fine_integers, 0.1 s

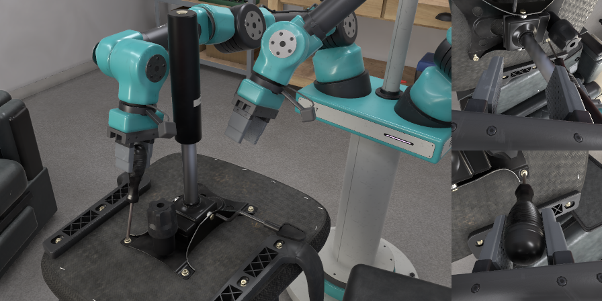R 895 -111 965, 28 6 -96, 96 6 28, 33. L 720 16 1000, 47 -13 -87, 88 8 47, 49. Camera 1319 519 1450, -63 -57 -53, -67 74 0
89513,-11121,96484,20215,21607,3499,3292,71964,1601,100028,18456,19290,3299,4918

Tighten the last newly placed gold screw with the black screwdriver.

89578,-11190,96083,24243,17605,3912,5,71970,1591,100022,18455,19291,3299,4918
